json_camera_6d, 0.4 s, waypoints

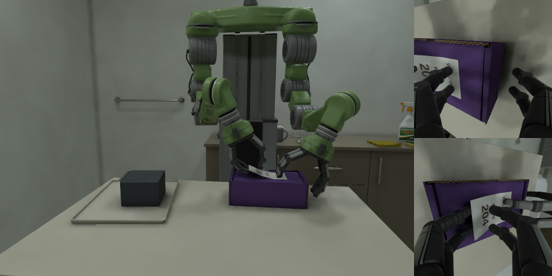R 144 85 917, 46 88 10, 88 -44 -19, 26, tips 18 -24 145, 18 18 145, -18 18 145, -18 -21 145. L 273 131 906, -44 88 20, 89 45 -4, 100, tips 19 57 147, 18 -59 146, -18 -60 146, -18 57 147. Base. Camera 341, 0 -99 -17
{"right": {"position": [0.144, 0.085, 0.917], "rotation": [0.122, -0.170, 0.978, 0.880, -0.437, -0.186], "gripper": 0.026, "thumb": [0.018, -0.024, 0.145], "index": [0.018, 0.018, 0.145], "middle": [-0.018, 0.018, 0.145], "ring": [-0.018, -0.021, 0.145]}, "left": {"position": [0.273, 0.131, 0.906], "rotation": [0.123, -0.157, 0.980, 0.891, 0.453, -0.039], "gripper": 0.100, "thumb": [0.019, 0.057, 0.147], "index": [0.018, -0.059, 0.146], "middle": [-0.018, -0.060, 0.146], "ring": [-0.018, 0.057, 0.147]}, "base": [0.000, 0.000, 0.000]}

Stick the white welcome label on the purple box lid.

{"right": {"position": [0.132, 0.085, 0.918], "rotation": [0.123, -0.171, 0.978, 0.881, -0.435, -0.187], "gripper": 0.028, "thumb": [0.018, -0.022, 0.146], "index": [0.018, 0.022, 0.146], "middle": [-0.018, 0.022, 0.146], "ring": [-0.018, -0.022, 0.146]}, "left": {"position": [0.274, 0.137, 0.908], "rotation": [0.122, -0.166, 0.978, 0.902, 0.430, -0.039], "gripper": 0.085, "thumb": [0.019, 0.057, 0.147], "index": [0.018, -0.049, 0.148], "middle": [-0.018, -0.045, 0.148], "ring": [-0.018, 0.057, 0.147]}, "base": [0.000, 0.000, 0.000]}
